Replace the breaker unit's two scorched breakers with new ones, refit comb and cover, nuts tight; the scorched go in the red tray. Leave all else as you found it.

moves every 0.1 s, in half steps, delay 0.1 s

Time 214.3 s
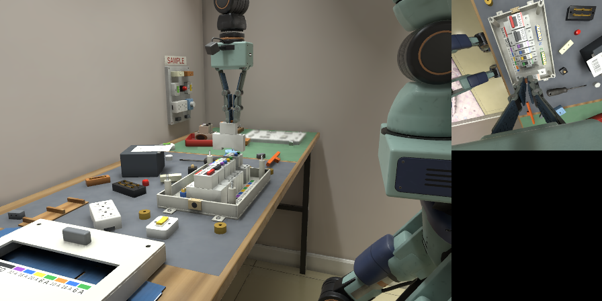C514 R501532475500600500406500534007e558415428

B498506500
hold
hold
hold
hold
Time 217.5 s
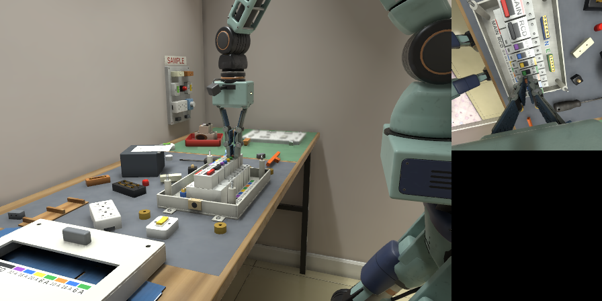C514 R501555474500600500406500534007e545423432

R500516500
R500508500
R500502500
R500498500
R500496500
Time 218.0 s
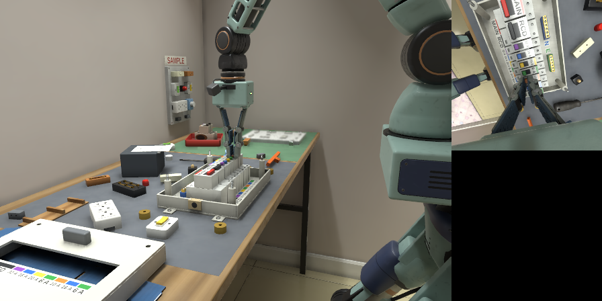C514 R501555474500600500406500534007e546423432

hold
hold
R500496500500502500512
hold
hold
hold
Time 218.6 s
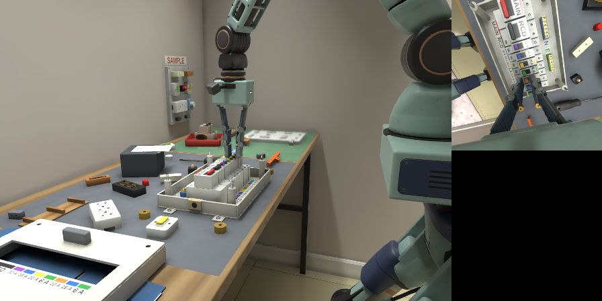C514 R501555474500600500406500535018e546423432

R502496502
R502488502500498500500
R507480509500492502500
R520474523503482504500
R535476543503470506505
